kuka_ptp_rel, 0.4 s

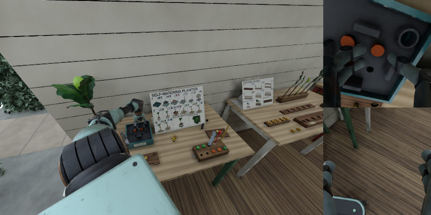R joints -57 12 137 0 -28 91, 305 -245 955, 78 7 -63, 17 -98 11, 126, tips 0 -75 146, 12 74 147, -12 74 147. L joints 0 59 56 64 -73 142, 348 688 886, 1 0 -100, 99 -14 1, 32, tips 0 25 146, 12 -24 147, -12 -24 147. Torso joints 833. Base. Head 53 39. Camera 101 70 1608, 46 63 -63, 80 -59 0

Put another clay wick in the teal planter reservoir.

L: PTP_REL {A1 -5.26, A2 5.98, A3 6.04, A4 6.44, A5 -0.43, A6 3.91}
L: GRIP(32.5)
